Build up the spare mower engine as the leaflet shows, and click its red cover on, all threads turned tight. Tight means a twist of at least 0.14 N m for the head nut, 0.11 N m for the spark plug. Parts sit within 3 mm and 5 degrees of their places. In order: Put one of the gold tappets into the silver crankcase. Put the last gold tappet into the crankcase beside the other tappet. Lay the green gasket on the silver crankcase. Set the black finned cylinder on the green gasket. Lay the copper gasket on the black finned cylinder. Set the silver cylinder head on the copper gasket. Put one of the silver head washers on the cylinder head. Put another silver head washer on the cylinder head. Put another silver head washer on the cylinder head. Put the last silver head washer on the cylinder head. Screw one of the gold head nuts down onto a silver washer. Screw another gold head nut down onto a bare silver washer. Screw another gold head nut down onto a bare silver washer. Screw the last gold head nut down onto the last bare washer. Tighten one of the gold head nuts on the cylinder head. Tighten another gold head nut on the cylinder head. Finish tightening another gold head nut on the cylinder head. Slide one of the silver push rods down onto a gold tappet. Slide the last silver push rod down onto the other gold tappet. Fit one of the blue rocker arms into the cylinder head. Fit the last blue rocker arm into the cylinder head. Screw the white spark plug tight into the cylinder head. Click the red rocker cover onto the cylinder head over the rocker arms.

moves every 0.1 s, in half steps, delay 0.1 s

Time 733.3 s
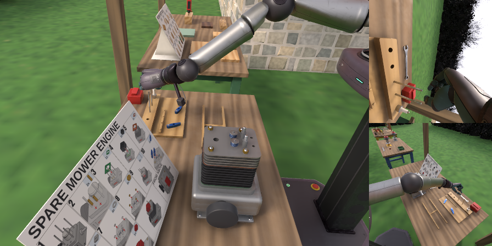C536 R466617479477558578404500472006t515532624i516562625m506544574r490540566l479539559e575535467

hold
hold
hold
hold
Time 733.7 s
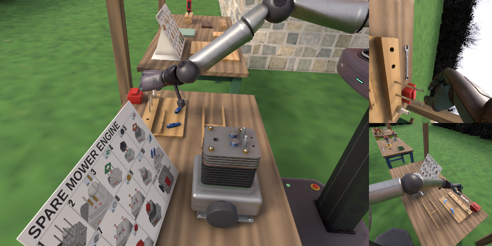C536 R466618479476557579404500471006t515531624i516562625m506544574r490540566l479539559e575535467

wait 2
R503512500
R503526500
R503532500
R503528500
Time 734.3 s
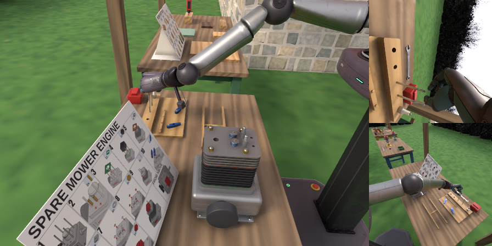C536 R466620479476557579404500471006t515531624i516562625m506544574r490540566l479539559e575536466

hold
hold
hold
hold
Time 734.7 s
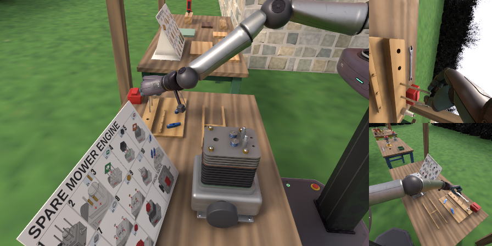C536 R466623479476557579404500471006t515531624i516562625m506544574r490540566l479539559e574539466

Rt500505500i500496500
hold
Ri500496500
Rt500501500
Rt500503499i500496499m500500498r500500498l500500499
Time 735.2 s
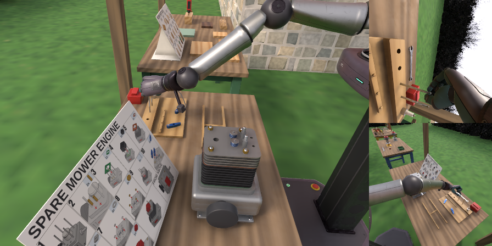C536 R466623479476557579404500471000t515536624i516558625m506544574r490540566l479539559e574539466

Rt500501500i500498500m500499500r500499500l501500500
Rt500503499i500497499m500500498r500500498l500500499
Rm500500497r500500498l500500498
Rt500504499i500497499m500500497r500500497
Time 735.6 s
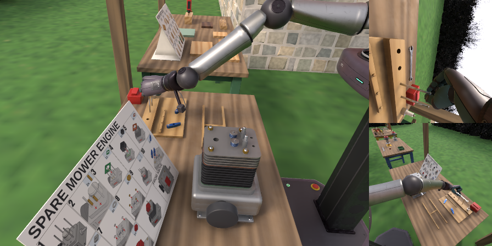C536 R466623479476557579404500471000t515537624i516556625m506544573r490540565l479539559e574539466

R502494501m500500497r500500497l500500498
R502488501r500501498l500501498
R502476501m500500498
R504466501
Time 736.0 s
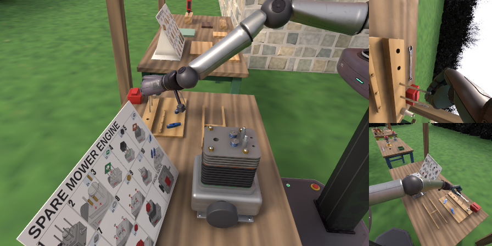C536 R466622479476557579404500471000t515538624i516556625m506544569r490541561l478540556e574539466

R504460501
R502458501
R502470501
hold
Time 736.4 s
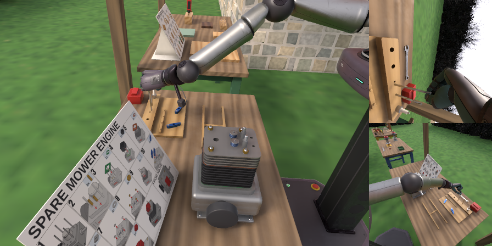C536 R466617479476557578404500471000t515538624i516556625m506544569r490541561l478540555e575534467

R503492500
hold
hold
hold
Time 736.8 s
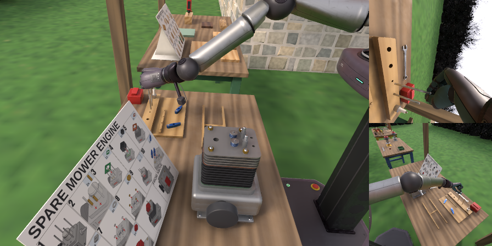C536 R466615479476557579404500471000t515538624i516556625m506544569r490541561l478540555e575533467

hold
R504468501
R507436497
R515396493500498500500e521420522
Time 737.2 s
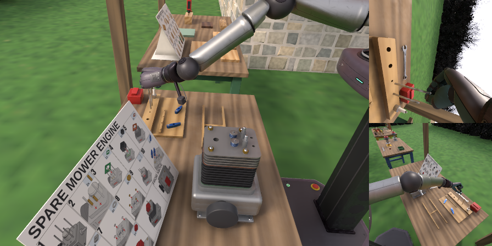C536 R466614479476557579404500471000t515538624i516556625m506544569r490541561l478540555e575532467

R526376487498496499500e529400525
R543366477498494499500e541384529
R560370467500492500500e550376523
R579382453500488500500e558376521
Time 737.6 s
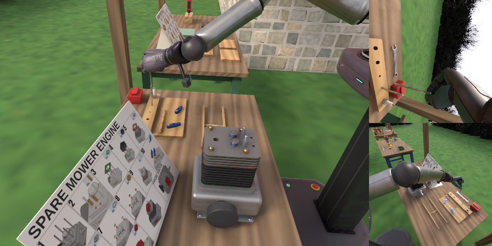C536 R470595476474557578405500468000t515538624i516556625m506544569r490541561l478540555e579517471

R594398443500484500500e563382518
R608418437499482502500e568390514
R617434431499482502500e569400509
R623454425500480500500e567414506
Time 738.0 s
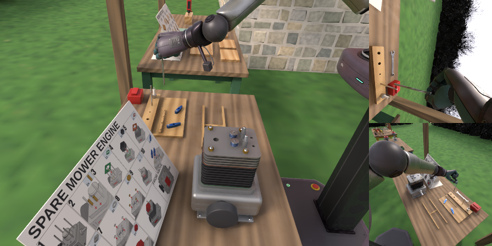C536 R484579467467557575408499460000t515538624i516556625m506544569r490541561l478540555e589497474

R628466422500480500500e562424502
R631480421500480500500e559436500
R631486418500480500500e554442496
R629492417500478500500e549450493
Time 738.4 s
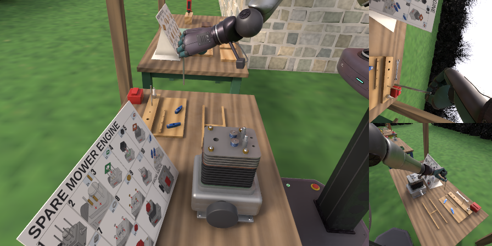C536 R504573455458557571413499450000t515538624i516556625m506544569r490541561l478540555e600484475

R627492413500476500500e544456489
R624494411497476500500e539460486
R620492406497474500500e533464481
R615492400497472500500e526468477
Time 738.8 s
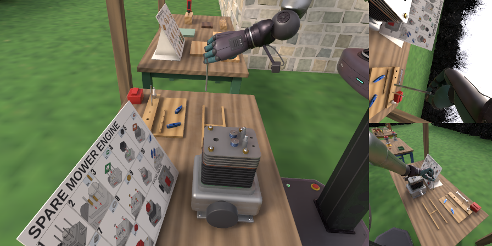C536 R523572441449557565421498439000t515538624i516556625m506544569r490541561l478540555e608476474

R608492395500470500500e520474472
R598492388500468500500e512480469
R586490382500466500500e503486465
R569488375499462502500e493494465
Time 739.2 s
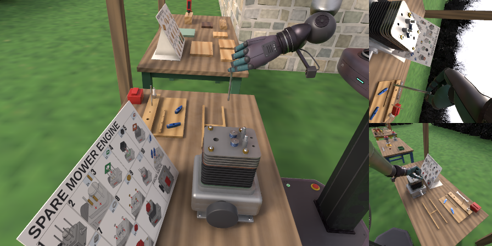C536 R539571423439557555432498427000t515538624i516556625m506544569r490541561l478540555e611472470

R553488366497460500500e481500465
R537488360497458500500e474508464
R527490360497458500500e466514464
R520494370497460500500e464520467
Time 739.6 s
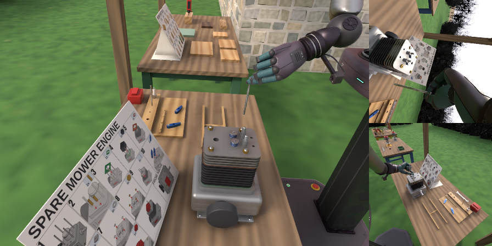C536 R547569401428557540450497414000t515538624i516556625m506544569r490541561l478540555e609471464

R515500388499466502500t501503499r500500499e461524472
R511510425499476502500
R507518459
R505516486
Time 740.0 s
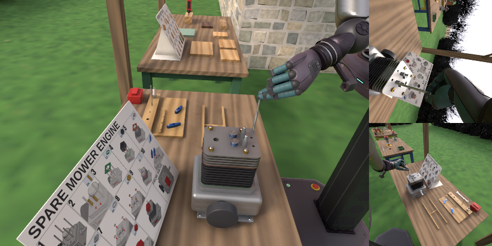C536 R549569383422557526466496406000t515538624i516556625m506544569r490541560l478540555e603475459

hold
hold
hold
hold
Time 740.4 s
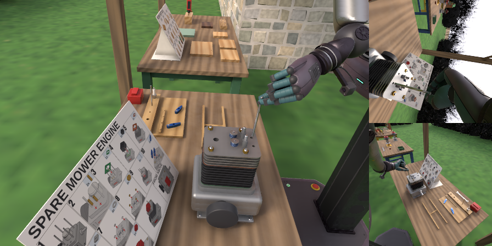C536 R549571382422557525467496406000t515538624i516556625m506544569r490541560l478540555e600477458

hold
hold
R500502503
R498504503
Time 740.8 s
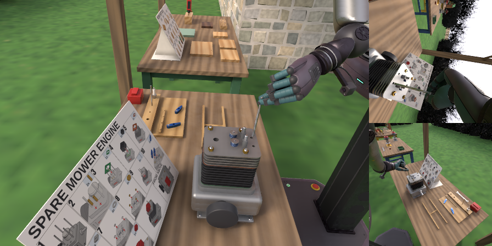C536 R549571382422557525467496406000t515538624i516556625m506544569r490541560l478540555e600477458

hold
hold
hold
hold
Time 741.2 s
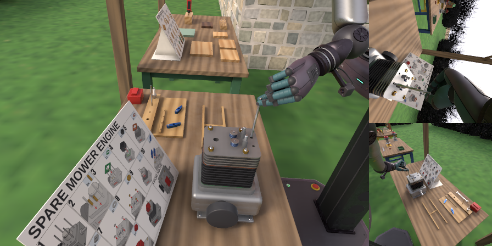C536 R548572382422557525467496406000t515538624i516556625m506544569r490541560l478540555e600478458

hold
hold
hold
R503500502498500499500
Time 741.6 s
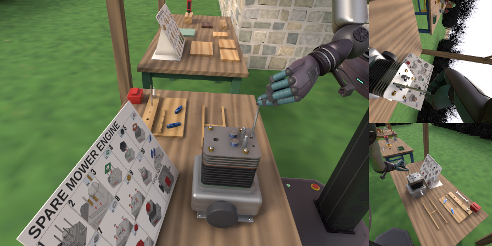C536 R548572382422557525467496406000t515538624i516556625m506544569r490541560l478540555e600478458

R503502502
R503506502
R503508502
hold
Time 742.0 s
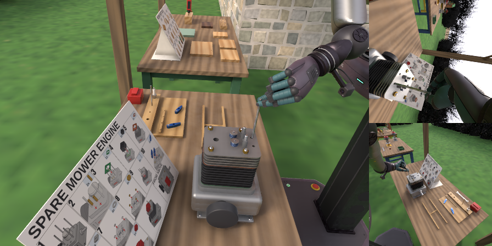C536 R549573382422557525467495406000t515538624i516556625m506544569r490541560l478540555e599478458

hold
hold
hold
hold
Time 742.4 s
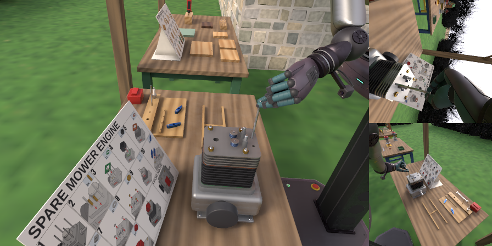C536 R549573382422557525467495406000t516539623i516554625m506544568r490541560l478540555e599479458

hold
Ri500499500
Rt499496501i499503501m500500506r500499506l500499504
Rt499500500i500499499m500500505r500499505l500499503
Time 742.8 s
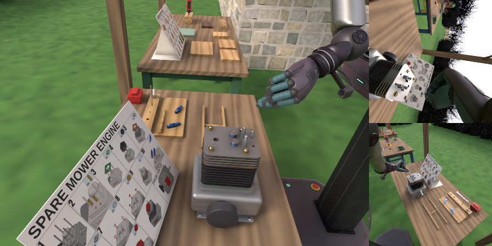C536 R549573382422557525467495406000t516540623i516554625m506544568r490541560l478540555e599479458

Ri500498499m500500501r500500502l500500501
Rm500500497r500501498l501500498
Rt500502500r500500497
R492502514500502500500t500501500i500500501r500500499
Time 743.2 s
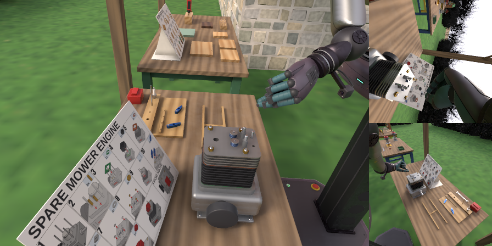C536 R549573382422557525467495406000t515539623i517553624m506544570r490541563l479540557e599479458

R477506536501506498500t500497501i499504501m500500502r500500501l500500501
R457512561501512498500t500493501i499508501r500500502e500510534
R440520585501516498500t500492501i499508501l500500503
R428528599500520500500i499506500m500500502r500500502l500500502
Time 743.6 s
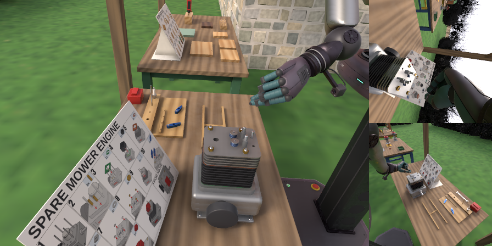C536 R544575388423558528463496407000t515535624i516558625m506544572r491540564l479539557e599479460

R422534607500520500500m500500502
R421538608502522501500l500500501e487532550
R420538610502522501500e487536550
R420540610500522500500e485538548
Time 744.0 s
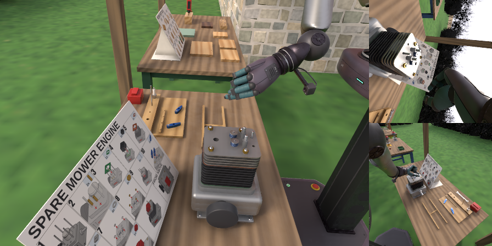C536 R533580403426558535454496411006t515532625i515561625m506544574r491540565l479539559e598483468

R420540610500522500500e488538545
R420540610501522498500e488540541
R420540610503522500500e486542537
R420538607503522500500e487542532
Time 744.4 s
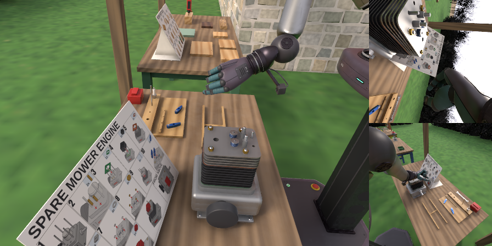C536 R519587423432558546442497418006t515531625i515562625m506544574r491540565l479539560e596489475

R420540610500522500500
R420540607500522500500
R420540610500520500500
R420540610503520500500e480548518
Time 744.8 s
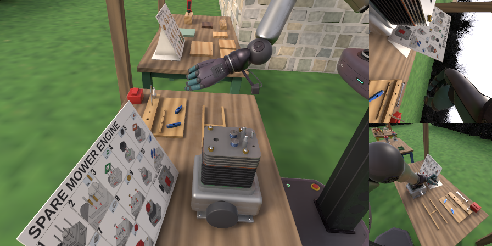C536 R506594440439558554433498426006t515531625i515562625m506544574r491540565l479539560e594496480

R421540608501522498500e479552517
R420540607501522498500
R420540607500522500500
R420542607500522500500
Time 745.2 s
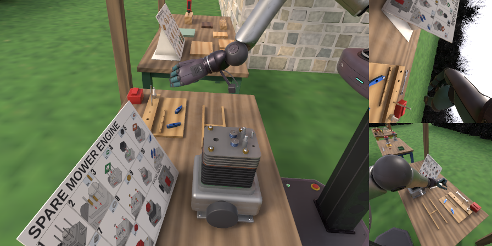C536 R493601458446558561424499435006t515531625i515562625m506544574r491540565l479539560e590504483

R420542607502520501500e471566499
R420542607502520501500e470568494
R421542608502520501500e469572488
R423540602500522500500e468576480
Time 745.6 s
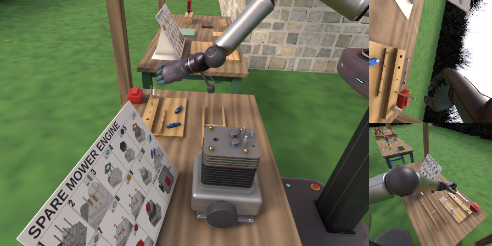C536 R481607473453558567418500443006t515531625i515562625m506544574r491540565l479539560e586513483

R427540598501520498500
R439538580500516500500
R460538553500510500500
R480530528
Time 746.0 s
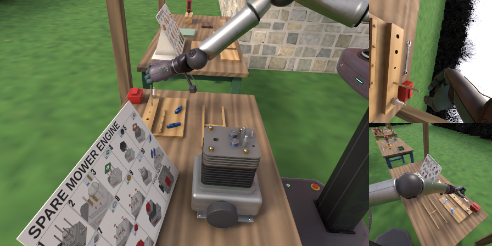C536 R469614490461558572412501452006t515531625i515562625m506544574r491540565l479539560e581525479

R494520513
hold
hold
hold
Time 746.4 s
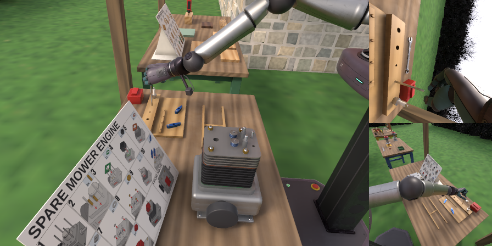C536 R467618493463558573411500454006t515531625i515562625m506544574r491540565l479539560e579530478

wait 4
R502498497
hold
hold
hold
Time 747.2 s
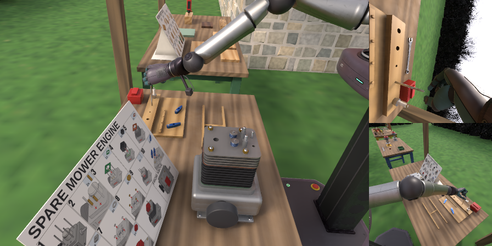C536 R466618493463558573411500454006t515531625i515562625m506544574r491540565l479539560e579531477

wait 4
R503512502
R504526501502500501500
R504532501
R503526500
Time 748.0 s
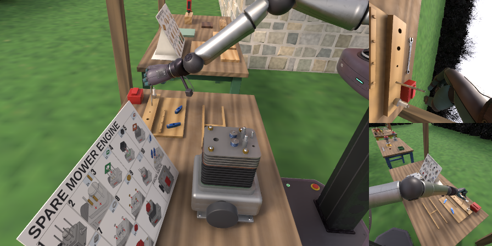C536 R467620493463558573411500454006t515531625i515562625m506544574r491540565l479539560e579532477

hold
hold
R502500501
hold
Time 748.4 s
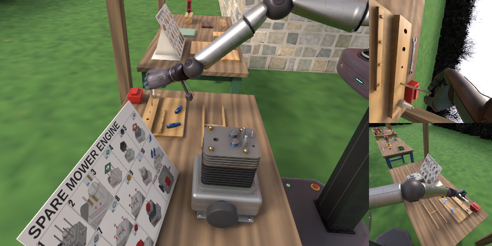C536 R467623493463557573411500454006t515531625i515562625m506544574r491540565l479539560e579535477

hold
Rt500506500i500496501
hold
Ri501495500
Rt500505499i501494499l500500499
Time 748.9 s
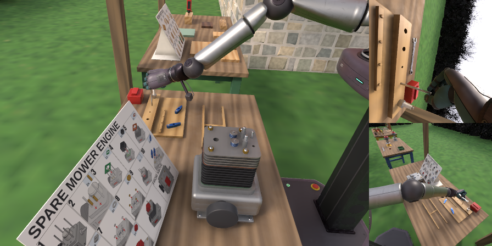C536 R467623493463557573411500454000t515536625i516559626m506544574r491540565l479539560e579535477

Rt500501500i500498500l500499500
R503494500i500499500
R503488500
R503476500i500499499
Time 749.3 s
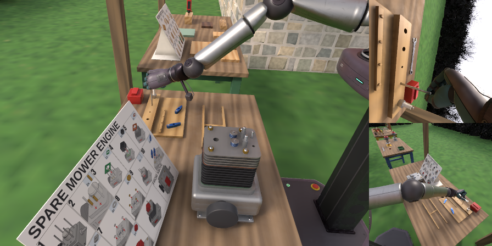C536 R467623493463557573411500454000t515537625i516556626m506544574r491540565l479538560e579535477

R503466500l500501500e504478505
R503460500t500501499
R503460500t500502499
R502468501
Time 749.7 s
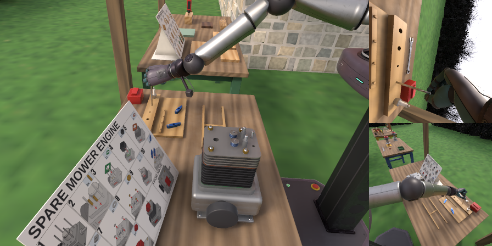C536 R467618493462557573411500454000t515537624i516556625m506544574r491540565l478539560e579532478

Ri500499500
hold
hold
hold
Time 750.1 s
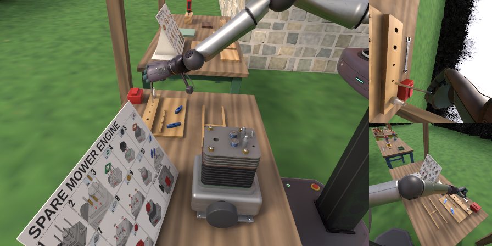C536 R467615493463557573411500454000t515537624i516557626m506544574r491540565l478539560e580529478

hold
hold
Ri500498499
hold
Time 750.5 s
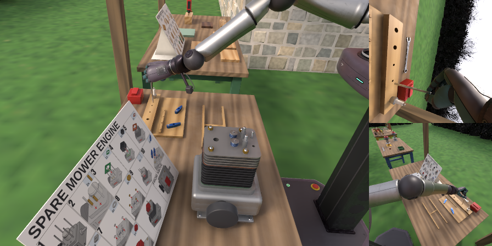C536 R467615493463557573411500454000t515537624i516556626m506544574r491540565l478539560e580529478

hold
Rt499502500
R503490500t500503499i500498499
R503462500t500504499i500496499m500500498r499500498l501500498
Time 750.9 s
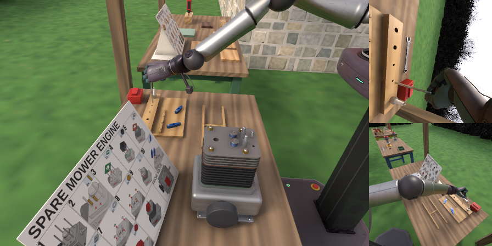C536 R467615493463557573411500454000t515537624i516556625m506544574r491540565l478539560e580529478

R504430498t501504499m500500497r499500497
R508394496m500500497l501500497e520416497
R511372491i501496499m500500497r500501498
R518360485500498500500m500500497r500501498l500500498
